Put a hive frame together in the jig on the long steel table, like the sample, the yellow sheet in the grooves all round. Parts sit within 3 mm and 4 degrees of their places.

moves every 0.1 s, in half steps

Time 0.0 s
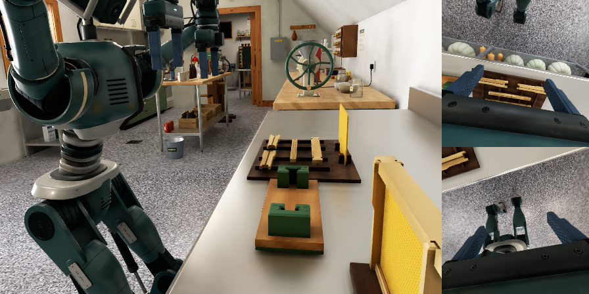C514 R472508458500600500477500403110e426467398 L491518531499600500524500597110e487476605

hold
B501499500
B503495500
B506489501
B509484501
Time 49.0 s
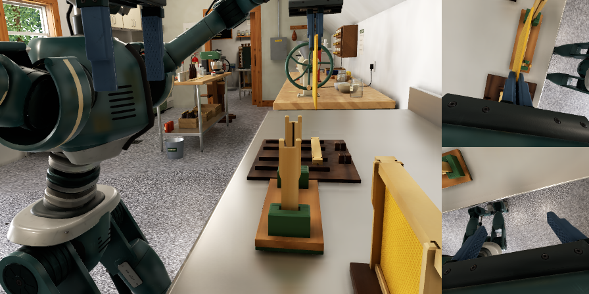C514 R477509353500600500479500402110e418488322 L548501450493594467402500521002e509471526

L444496404e495476450
L444506404
L448514411
L454520420498500498500
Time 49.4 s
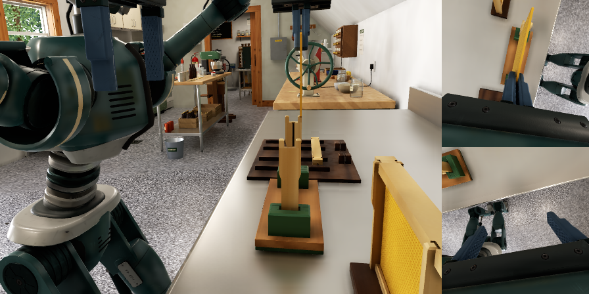C514 R477508353500600500479500402110e418488322 L536501431493594467402500521002e509468514

L466522440
L477522462
L490518482
L499514494
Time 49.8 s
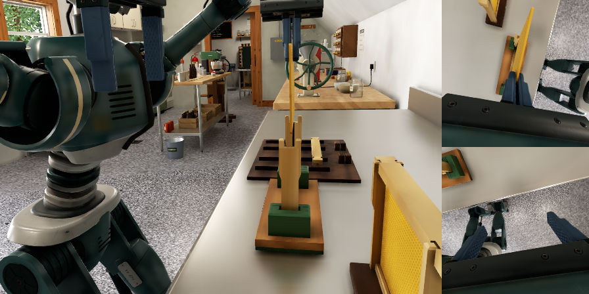C514 R477509353500600500479500402110e418488322 L531505422493594466402501521002e509468509

L500508500
hold
hold
hold
L502502500500500502500
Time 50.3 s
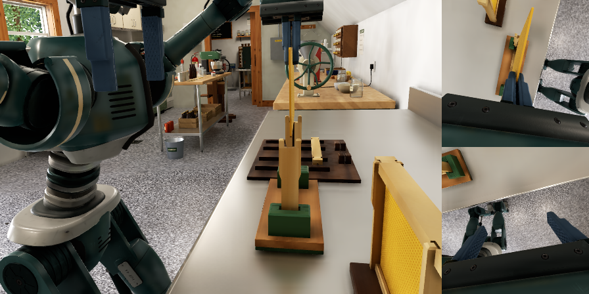C514 R477509353500600500479500402110e418488322 L531507421493594466402501521002e509468509

L502506500498500502500
L500510498498500502500
L500510500
L500510500
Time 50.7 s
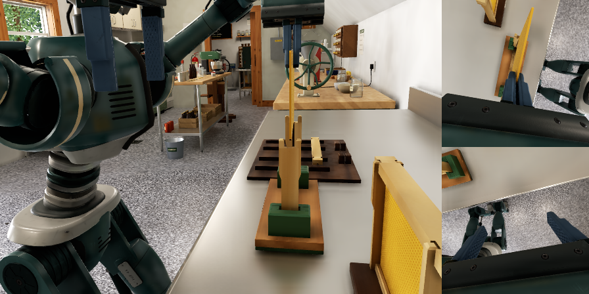C514 R477509353500600500479500402110e418488322 L531508421492594466402499521002e510469510

L500512500
L500512500
L500510500
L500508500
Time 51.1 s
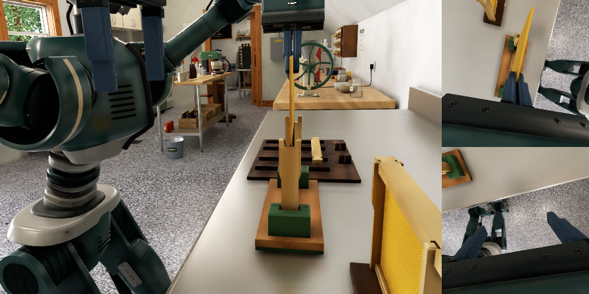C514 R477509353500600500479500402110e418488322 L531511421492594466402499521002e511470510

L500508500
L500510500
L500508500
L500506500
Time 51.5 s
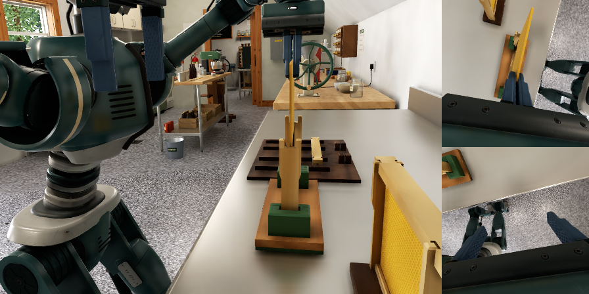C514 R477509353500600500479500402110e418488322 L531513421492594466402499521002e511471510

hold
hold
hold
hold
L498514500e498500502
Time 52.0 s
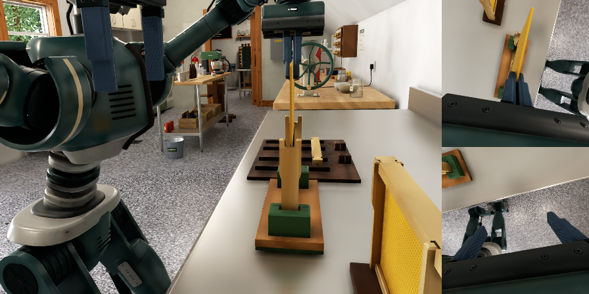C514 R477509353500600500479500402110e418488322 L531513421492594466402499521002e511471510

L498530500e503504503
L500540500e507510505
L502542500e509514504
L500544500e509516504
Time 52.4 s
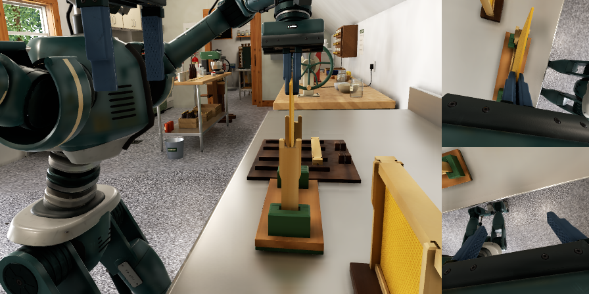C514 R477509353500600500479500402110e418488322 L531521421492594466402499521002e512473511

L500544500e507514505
L500544502e507512503
L500544502
L500544500
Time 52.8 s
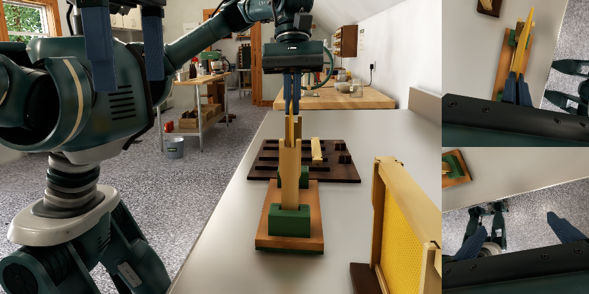C514 R477509353500600500479500402110e418488322 L531531421492594466402499521002e514476512

L498542500
L500542500
L500542500
L500538500
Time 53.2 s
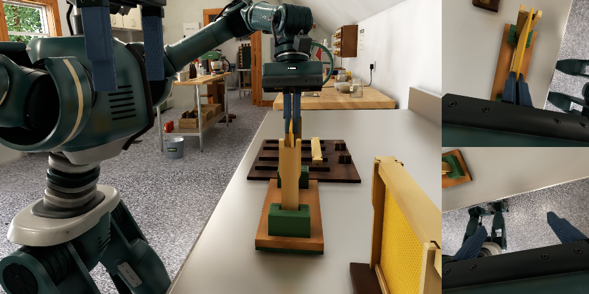C514 R477509353500600500479500402110e418488322 L531540421492594466402499521002e516479512

L500530500500502500500
L500520500
L500516500
L500512500
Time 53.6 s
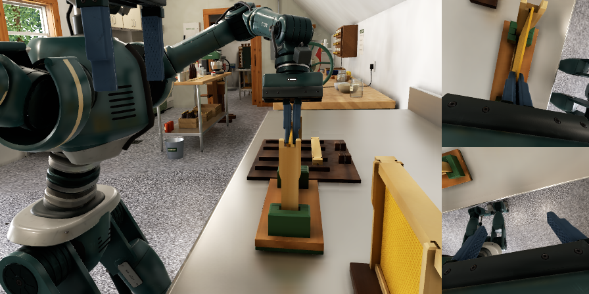C514 R477509353500600500479500402110e418488322 L531544421492594466402499521002e517481512

L498510500
L500506500
hold
hold
hold
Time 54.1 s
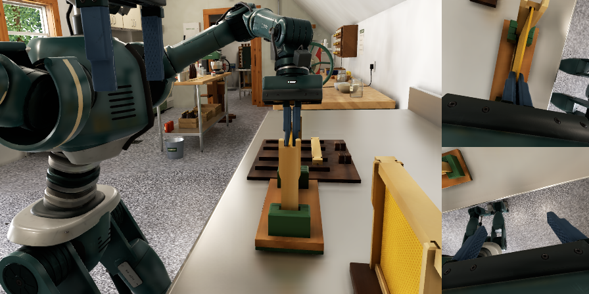C514 R477509353500600500479500402110e418488322 L531545421492594466402499521002e517482512

L500502500500500500523
hold
hold
hold
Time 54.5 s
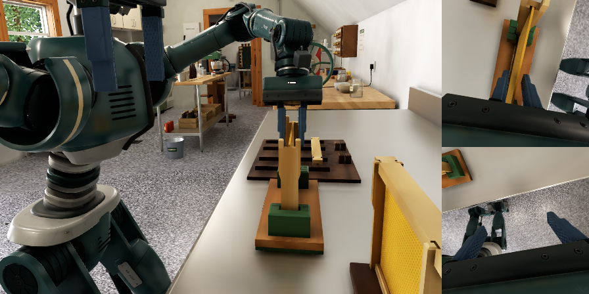C514 R477509353500600500479500402110e418488322 L531546421492594466402499521025e517482512

hold
hold
hold
hold
L500482500
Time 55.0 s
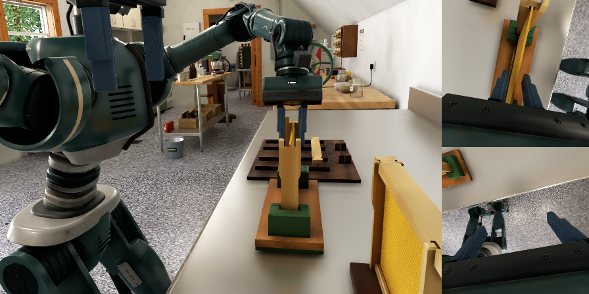C514 R477509353500600500479500402110e418488322 L531546421492594466402499521025e517482512

L500464502
L501450504
L504446509500500500527
L515446533498500500500e486480532
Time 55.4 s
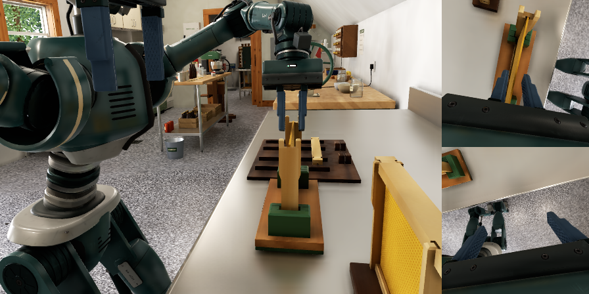C514 R477509353500600500479500402110e418488322 L531536422492594466402499521029e516479513

L528450562
L535460585496498501500
L539470594494498501500
L540484598
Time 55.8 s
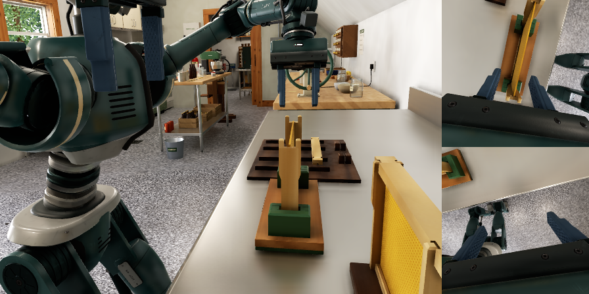C514 R477509353500600500479500402110e418488322 L538528438492592463402500520052e513478527

L540500598496500501500
L540518598496500501500e483528571
L540528598496500501500e480530568
L535538595496500501500e481534563
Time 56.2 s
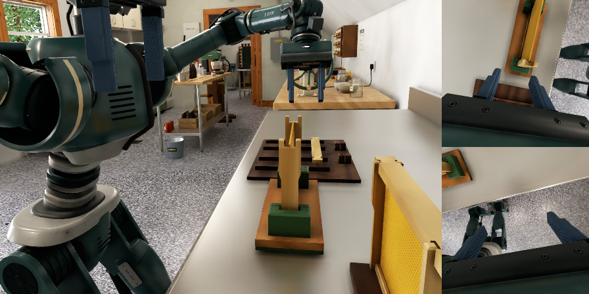C514 R477509353500600500479500402110e418489322 L546530458492591459402500521052e509484543

L535544593496500501500e482538557
L534548591496500501500
L534550591496500501500
L534552589496500501500
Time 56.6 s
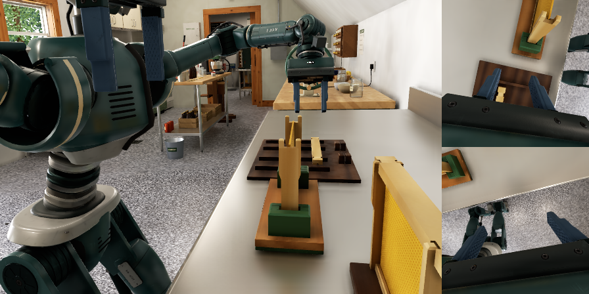C514 R477509353500600500479500402110e418488322 L554539477491589456402500521052e505493554

L533554587496500501500
L533556587497500503500
L531556585497500503500e488528521
L530554581496500501500e489522517
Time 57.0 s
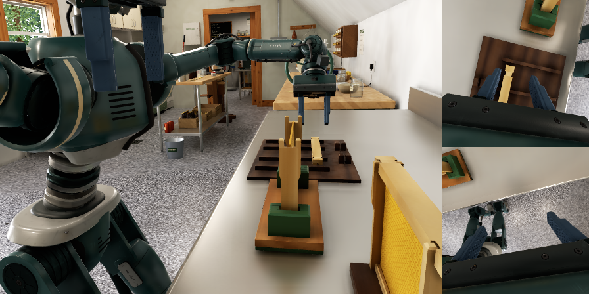C514 R477509353500600500479500402110e418488322 L561551495490588453402499521052e502500560

L526548572
L520538555498498500500
L514528538
L509520521498500500500
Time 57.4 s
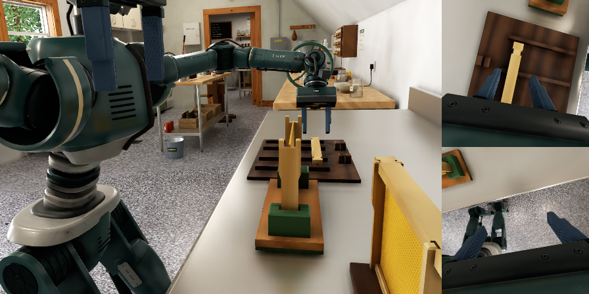C514 R477508353500600500479500402110e418488322 L565559507490587451402500520052e501504562

L504514509
hold
hold
hold
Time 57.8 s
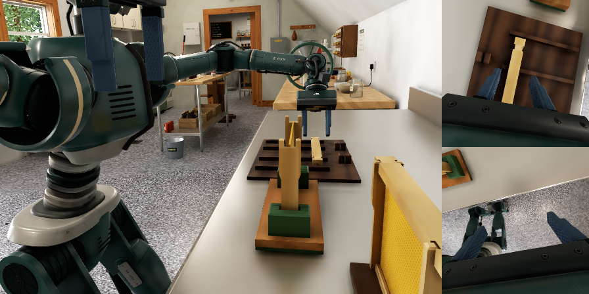C514 R477509353500600500479500402110e418488322 L566561509490586451402500520052e501505562

L500516498
L502534498
L502546500
L502546500500502500500
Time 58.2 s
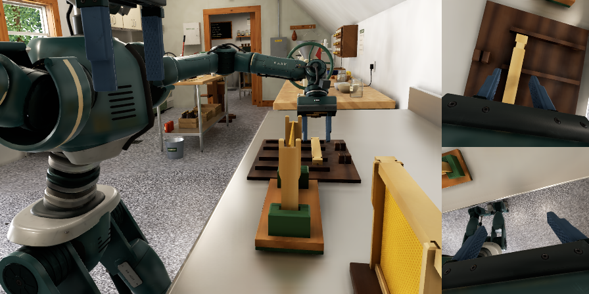C514 R477509353500600500479500402110e418488322 L566567508490586451402500520052e502507561

L500542500
L500538500
L500528500
L500518500
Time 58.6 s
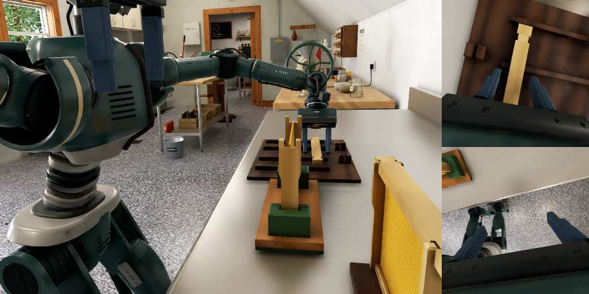C514 R477509353500600500479500402110e418488322 L566575508489586451402500521052e503510561

L500508500
hold
hold
L500500500500500500462
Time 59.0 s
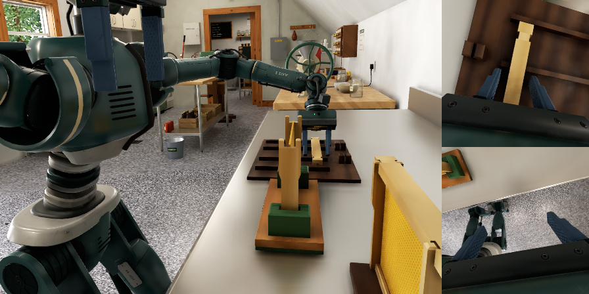C514 R477509353500600500479500402110e418488322 L566576508489586451402500521052e503511560

hold
hold
hold
hold
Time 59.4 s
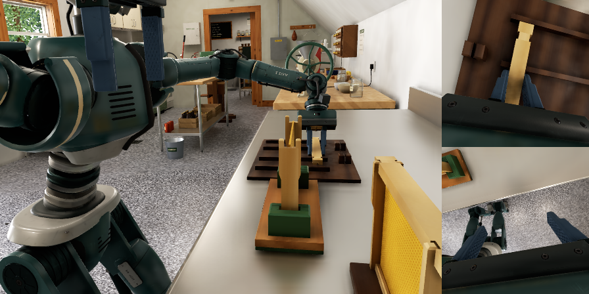C514 R477509353500600500479500402110e418488322 L566576508489586451402500521024e503511560

hold
L500496500
L500482500
L501462494
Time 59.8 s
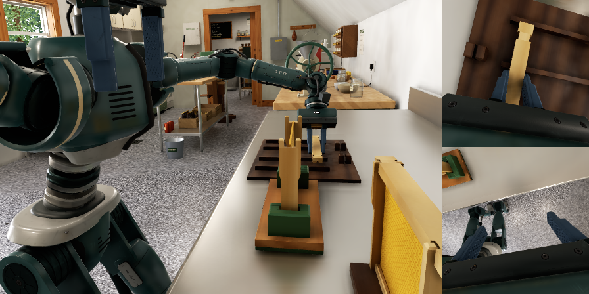C514 R477509353500600500479500402110e418488322 L566573508489586451402500521024e503510561

L501446469
L502438442e511468483
L501436422502500500500e519466473
L501436412e521466467
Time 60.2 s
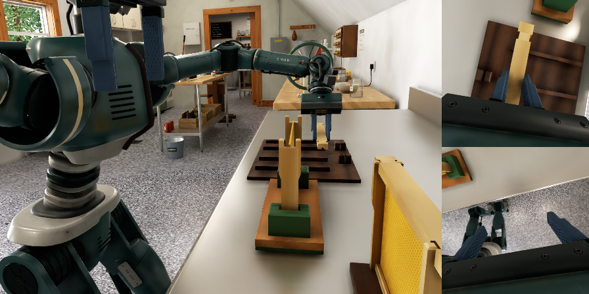C514 R477509353500600500479500402110e418488322 L566561496489587452402500521024e505505558

L498436406e523468462
L494436405e522466460
L487438404
L483438405
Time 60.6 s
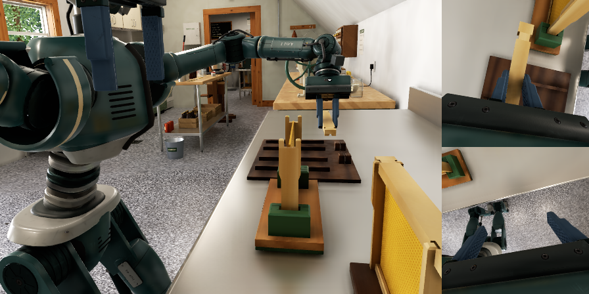C514 R477508353500600500479500402110e418488322 L564548476489587452402499521024e510498549

L480440406500500498500
L476442407
L471444406e512462452
L467446405e509460449
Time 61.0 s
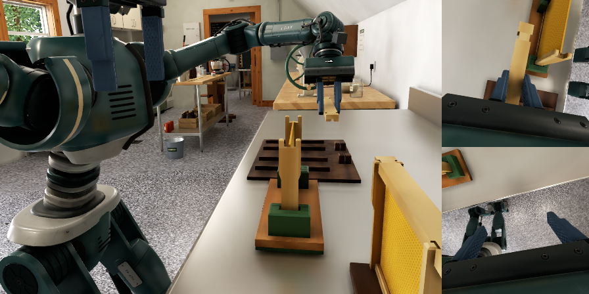C514 R477508353500600500479500402110e418488322 L560537459490587452402500521024e513491540

L461452406e507464449
L455460405e507470449
L451468404e505472448
L445480406e505474446
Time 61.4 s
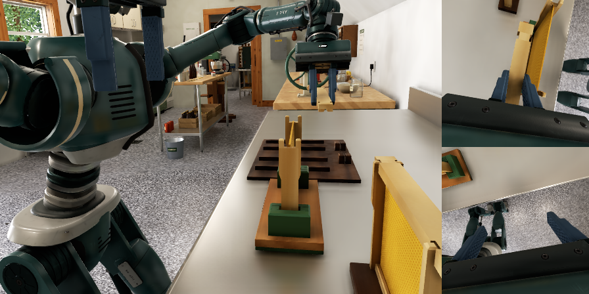C514 R477509353500600500479500402110e418488322 L549528437490587452402500521024e515484528

L437494407498500500500e501476449
L432504413
L433512418
L439514425
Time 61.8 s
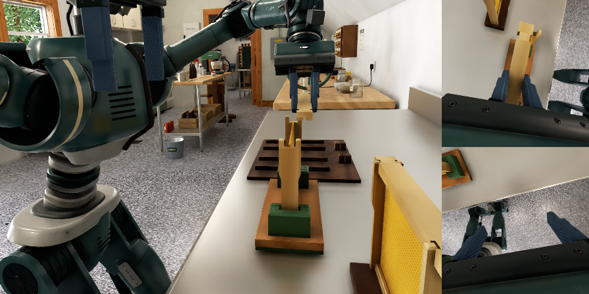C514 R477508353500600500479500402110e418488322 L535529419490587452402500521024e515479517

L453518445
L470518466
L486518485
L494514493
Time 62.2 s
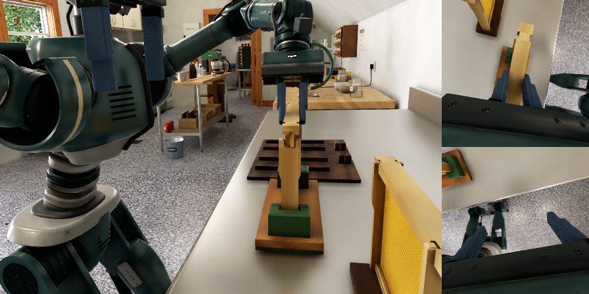C514 R477508353500600500479500402110e418488322 L530533412490587452402500521024e516479511

L498508498
hold
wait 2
L502502502
L502506500
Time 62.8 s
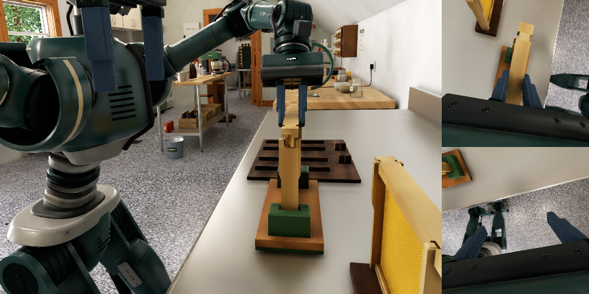C514 R477509353500600500479500402110e418488322 L529534412490587452402500521024e516479511

L500512500
L500512500
L500512502
L500512502
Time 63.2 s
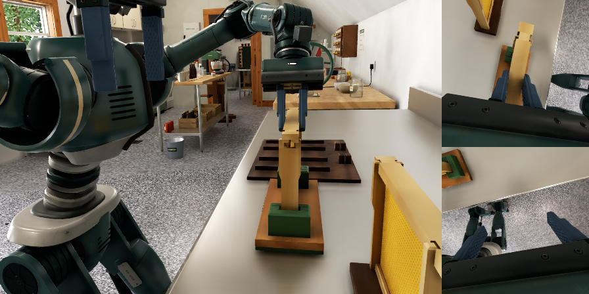C514 R477509353500600500479500402110e418488322 L530536412490587452402500521024e516480511

L500512500
L500512500
L500510500
L500510500
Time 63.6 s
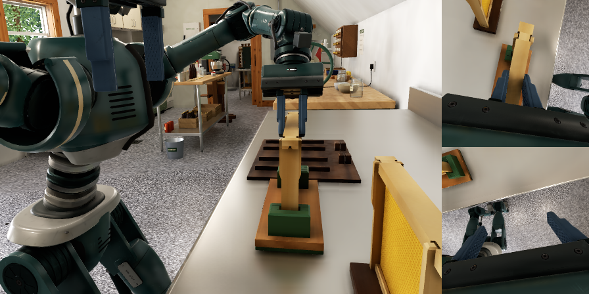C514 R477509353500600500479500402110e418488322 L530538412490587452402500521024e517481511

L500508500
hold
hold
L500504500500500502523
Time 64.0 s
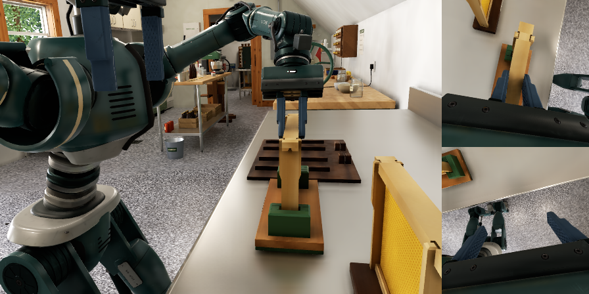C514 R477508353500600500479500402110e418488322 L529539412489587451402500521024e517482511

hold
hold
hold
hold
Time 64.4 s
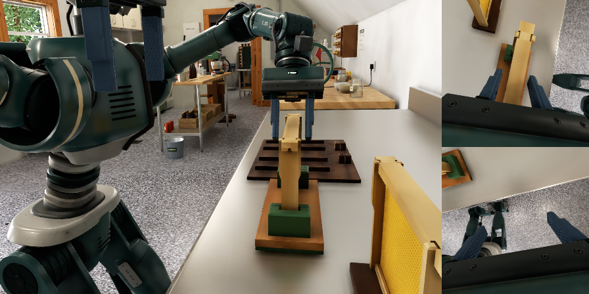C514 R477509353500600500479500402110e418488322 L530540412489587451402499521047e517482511

hold
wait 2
L500482500500500500533
L500462502
L497446507
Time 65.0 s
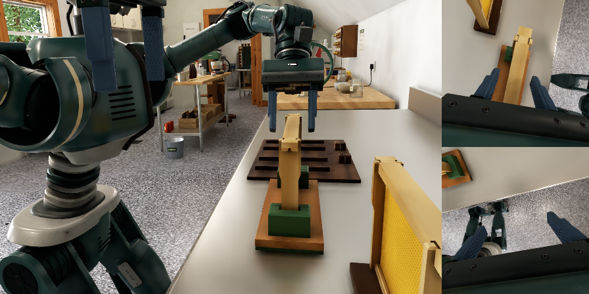C514 R477509353500600500479500402110e418488322 L529535412489587452402499521061e517481511

L491440516e483470518
L478448542
L465462567
L457472585
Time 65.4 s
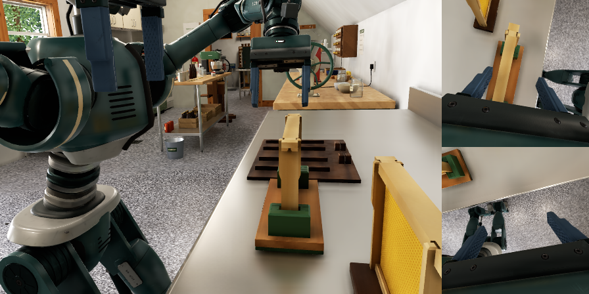C514 R477509353500600500479500402110e418488322 L524525423489587451402499521080e513475520

L456476587
L457480583
L460484572e465496575
L469488556
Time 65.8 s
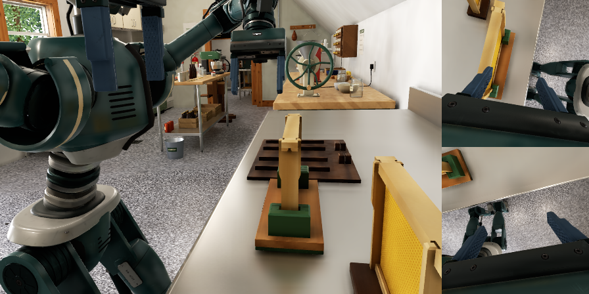C514 R477508353500600500479500402110e418488322 L516521439489587451402499521080e506474538

L480492539
L489496523
L493498514
L497498507
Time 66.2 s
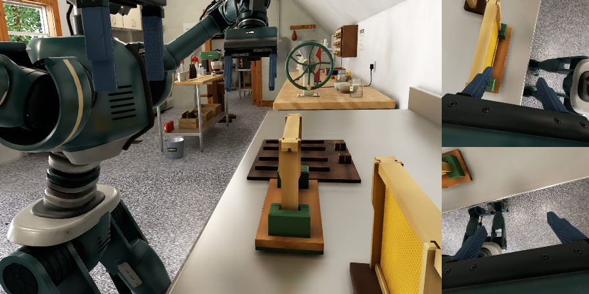C514 R477509353500600500479500402110e418488322 L513520444489587452402499521080e503475544

hold
hold
hold
hold
